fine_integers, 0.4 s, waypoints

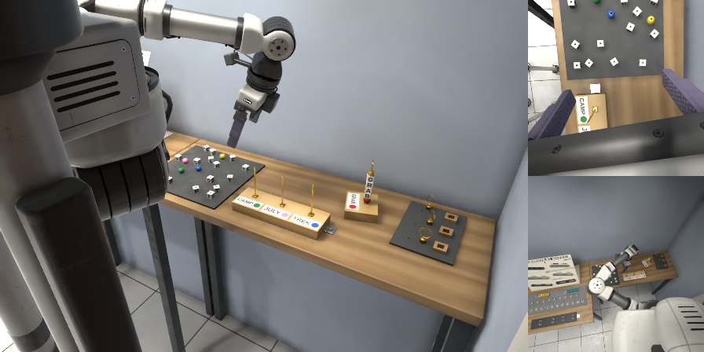R 642 161 959, -4 39 -92, 95 30 8, 110. Base. Camera 50 -386 1323, 66 54 -52, 63 -77 -1
64196,16101,95941,-16625,-23081,-4284,10987,0,0,0

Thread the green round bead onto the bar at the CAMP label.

61457,24194,92941,-25041,-17225,-3306,6987,-71,17,3
